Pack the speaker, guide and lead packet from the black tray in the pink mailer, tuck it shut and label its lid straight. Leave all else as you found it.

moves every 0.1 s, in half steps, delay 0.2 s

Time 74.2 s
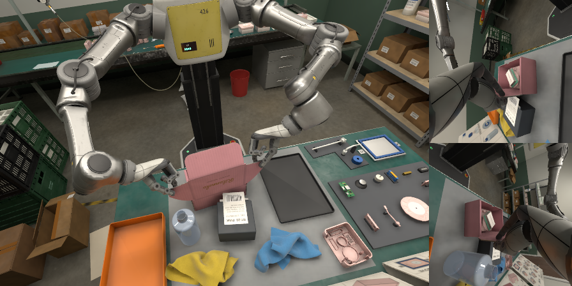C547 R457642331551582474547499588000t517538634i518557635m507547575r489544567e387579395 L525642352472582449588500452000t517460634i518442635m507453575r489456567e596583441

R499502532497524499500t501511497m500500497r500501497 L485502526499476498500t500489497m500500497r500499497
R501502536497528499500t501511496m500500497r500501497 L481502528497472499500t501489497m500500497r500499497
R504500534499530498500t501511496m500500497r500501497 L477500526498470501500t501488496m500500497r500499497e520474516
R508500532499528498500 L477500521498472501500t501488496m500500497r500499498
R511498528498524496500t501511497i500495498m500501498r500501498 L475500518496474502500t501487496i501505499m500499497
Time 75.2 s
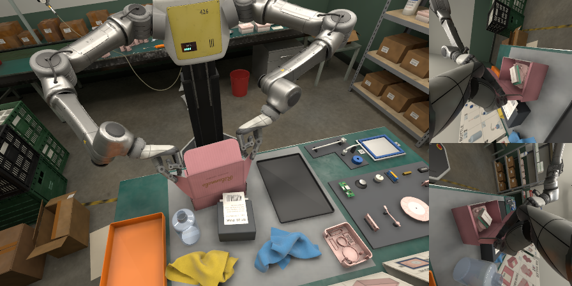C547 R459642343534581453580501559000t517539634i518554634m507548568r489546560e364573405 L517642361497581442600499493000t517459634i519444634m507451568r489453560e603579448

R524500524496528497500 L468500508494472501500t500490497
R527500522496528497500 L465500503494472501500t500490497i500505498
R530500522496528497500t501509497m500500499r500501500 L464500501494472501500t500490497
R530502522494526497500t501509497 L466502500491472500500t501491497
R519510526483518493500t501509497 L472510511480480497500t500491497
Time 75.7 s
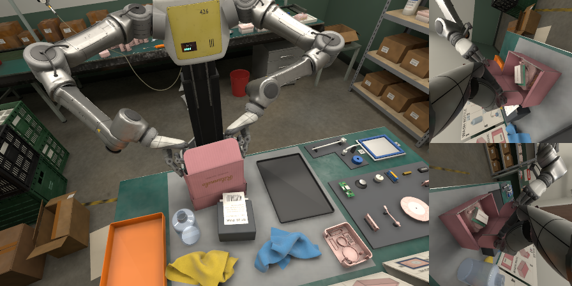C547 R465643348522579443593501536000t517540633i518555634m507548568r489546560e364566405 L509643362512579440598499518000t517458633i518443635m507451568r489453560e598598448

R506516533472508490500t501509497 L479516525469490494500t500492497i501506497
R497522538465502489500t501509497 L486522533463496490500t500492497i501507497
R494528540463500490500t501508497 L488526533460500489500t500492497
R490532541463500490500 L490532537460500489500t500492497
R490536541463502490500 L493536538462502488500t500492497
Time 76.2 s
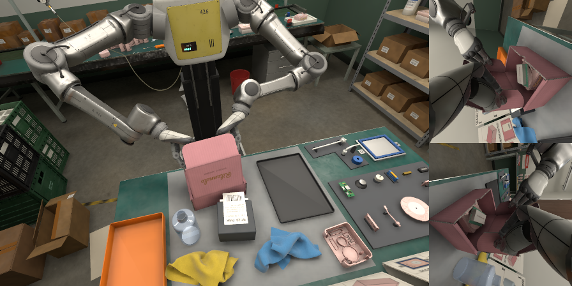C547 R467647355522561424596500527000t517540633i518555634m507548568r489547560e361571407 L505647366521561424596500527000t517458633i518443634m507451568r489453560e591620457

R490538541463502490500t501509497i501494498 L493538538465502489500t500492498
R489540542466502491500 L496540539466502491500t500492498
R486542542471502493500 L498540539468504492500t500491497
R487542543475504495500 L498540539473504492500t500491497e474554579
R490534544480506497500 L500532538478506493500t500491497e480540569
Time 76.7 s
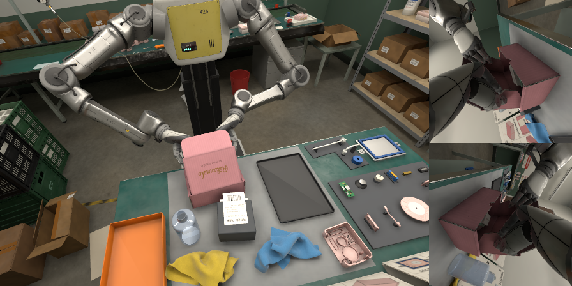C547 R463655364524534409597499525000t517540633i518555635m507548568r489547560e355591415 L503656375523534409597501525000t517458634i518443634m507451568r489453560e584641479

R490526546485506497500t500509497i501493497 L497524538486506496500t500491497
R492514545491506500500t500509497 L498514535492506498500t499491497
R493506538496506502500t500509497 L498506530496506500500t499491497
R497502524t500510497 L501502520t499491497
Rt500510497 L500500509500502500500t499491497
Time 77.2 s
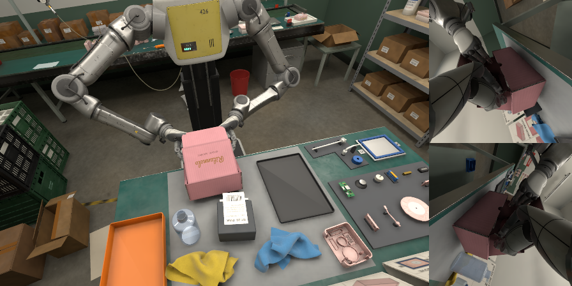C547 R461660375519523404598500520000t517540633i518555634m507548568r489547560e354601420 L502660384520522404598500520000t517458633i518443634m507451568r489453560e582648493

Rt500510497i501494498 Lt499491497
R501502502t500510497 L501500502t499491497
Rt500509497 Lt499491497
R501500497t500509497i501492497 L502498499t499491497
R502500492t500509497 L502498492t499491497
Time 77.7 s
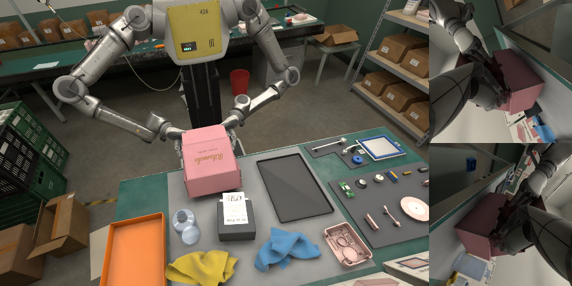C547 R460660376519522404598500519000t517540633i518556635m507548568r489547560e353602421 L502661384519522404598500519000t517458633i518443634m507451568r489453560e582647493

R504500486t500509497 L503498485t499491497
R504500482t500510497 L504498482t499491497
R505500484t500510497 L504498482t499491497
R504500486t500510497 L503498485t499491497
R505502488t500510497 L502498487t499491497
